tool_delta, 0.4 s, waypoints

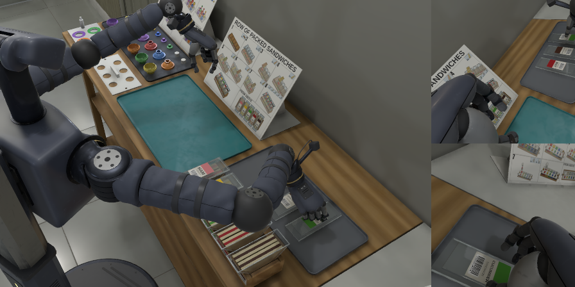R 302 1049 765, 25 96 13, 53 -2 -85, 30, tips 15 16 124, 15 78 125, 6 44 74, -10 40 66, -21 39 59. L -34 816 1161, -1 97 -24, -100 0 6, 19, tips 15 -23 124, 15 -71 125, 7 -43 74, -10 -40 66, -21 -39 60. Base. Camera 1111, 0 71 71, 100 0 0

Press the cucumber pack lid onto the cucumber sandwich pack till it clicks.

R495499534500500500501t500500500m500500501r500500501l501500500 L500500500500500500501t500500500i500500500m500500500r500500500l500500500 B500500500
